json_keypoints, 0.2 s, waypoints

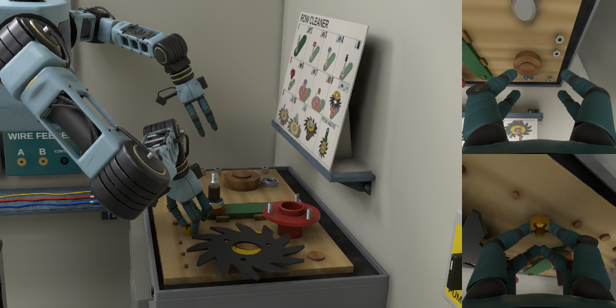R 382 -51 41, 33 18 -93, -48 88 0, 21, tips 19 -17 131, 19 20 131, -19 7 127, -19 -5 127. L 450 272 177, 43 0 -90, 0 100 0, 62, tips 18 39 131, 19 -39 131, -19 -38 131, -19 39 131. Base. Camera 217 -1198 563, 19 93 -30, 98 -19 4
{"right": {"points": [341.8, -73.2, 152.2, 391.4, -69.1, 41.1, 371.7, -33.1, 41.2], "thumb": [18.6, -17.1, 130.9], "index": [18.6, 20.2, 131.1], "middle": [-18.6, 6.8, 127.1], "ring": [-18.6, -5.0, 127.0]}, "left": {"points": [398.6, 272.6, 285.5, 450.4, 313.4, 177.1, 450.2, 230.9, 177.3], "thumb": [18.2, 39.2, 131.1], "index": [18.6, -39.5, 131.3], "middle": [-18.6, -38.4, 130.9], "ring": [-18.6, 38.9, 130.8]}, "base": [0.0, 0.0, 0.000]}

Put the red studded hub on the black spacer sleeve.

{"right": {"points": [341.9, -73.3, 152.3, 392.6, -71.2, 41.1, 370.6, -31.2, 41.3], "thumb": [18.6, -20.5, 131.1], "index": [18.6, 23.7, 131.2], "middle": [-18.6, 10.1, 127.2], "ring": [-18.6, -8.3, 127.1]}, "left": {"points": [398.4, 272.6, 285.5, 450.3, 313.2, 177.1, 450.1, 231.1, 177.4], "thumb": [18.2, 39.1, 131.1], "index": [18.6, -39.1, 131.3], "middle": [-18.6, -38.8, 130.9], "ring": [-18.6, 39.2, 130.9]}}
